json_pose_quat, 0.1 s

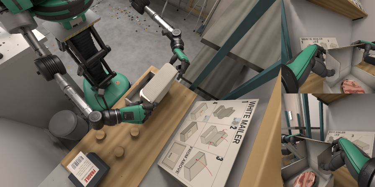R 654 -98 189, 7 82 -57, 79 30 53, 42, tips 15 8 124, 15 85 126, 6 44 74, -10 40 66, -21 39 60. L 648 100 187, 21 -80 -56, -83 15 -53, 41, tips 15 -9 124, 15 -85 126, 6 -44 75, -10 -40 67, -21 -39 60. Base. Camera 752 -286 715, -26 34 -90, 75 66 4
{"right": {"position": [0.654, -0.098, 0.189], "rotation": [0.176, -0.408, -0.788, -0.426], "gripper": 0.042, "thumb": [0.015, 0.008, 0.124], "index": [0.015, 0.085, 0.126], "middle": [0.006, 0.044, 0.074], "ring": [-0.010, 0.040, 0.066], "little": [-0.021, 0.039, 0.060]}, "left": {"position": [0.648, 0.100, 0.187], "rotation": [0.142, 0.473, -0.746, 0.447], "gripper": 0.041, "thumb": [0.015, -0.009, 0.124], "index": [0.015, -0.085, 0.126], "middle": [0.006, -0.044, 0.075], "ring": [-0.010, -0.040, 0.067], "little": [-0.021, -0.039, 0.060]}, "base": [0.000, 0.000, 0.000]}

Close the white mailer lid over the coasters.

{"right": {"position": [0.654, -0.098, 0.188], "rotation": [0.176, -0.408, -0.788, -0.427], "gripper": 0.041, "thumb": [0.017, 0.009, 0.124], "middle": [0.006, 0.044, 0.073], "ring": [-0.010, 0.040, 0.067]}, "left": {"position": [0.648, 0.099, 0.187], "rotation": [0.142, 0.474, -0.745, 0.447], "gripper": 0.040, "thumb": [0.016, -0.009, 0.125], "middle": [0.006, -0.043, 0.074], "little": [-0.020, -0.039, 0.060]}}
